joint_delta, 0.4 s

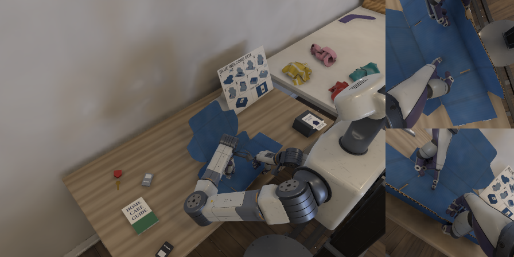R joints -16 13 -37 133 -23 -76 32, 349 -70 44, 10 1 -99, 99 9 10, 28, tips 15 20 125, 21 63 125, 4 63 125, -12 60 122, -28 62 109. L joints 49 28 -71 103 55 -97 -5, 416 114 50, -19 60 -78, -23 74 63, 1, tips 32 -78 95, 27 -147 92, 5 -40 64, -10 -38 59, -22 -37 54. Torso joints 730. Base. Camera -38 720 1169, 52 -47 -72, -66 -75 1

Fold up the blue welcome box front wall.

R500500500498501501501493t500500500i500492500m500494500r500492500l501490500 L503490487484496484500499t500500500i501509512m500500500r500500501l500500500 B500500500
